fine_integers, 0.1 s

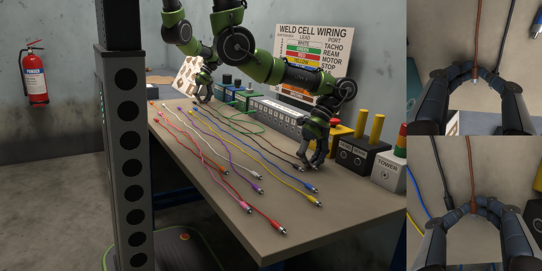R 391 -347 18, 2 0 -100, 100 4 2, 8, tips 0 -14 143, 12 11 145, -12 11 145. L 370 445 19, 1 0 -100, -100 -3 -1, 7, tips 0 14 144, 12 -10 146, -12 -10 146. Base. Camera -262 -988 436, 38 85 -37, 92 -40 2
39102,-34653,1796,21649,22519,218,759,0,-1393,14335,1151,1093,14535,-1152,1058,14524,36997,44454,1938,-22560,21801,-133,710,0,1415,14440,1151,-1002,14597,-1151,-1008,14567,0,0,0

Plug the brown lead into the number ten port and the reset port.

39365,-34503,5037,20729,22325,1503,60,0,706,13335,1151,-607,13835,-1151,-542,13824,37349,43093,5642,-21645,21853,-1075,0,0,-985,13240,1151,898,13697,-1151,792,13767,5,-4,1
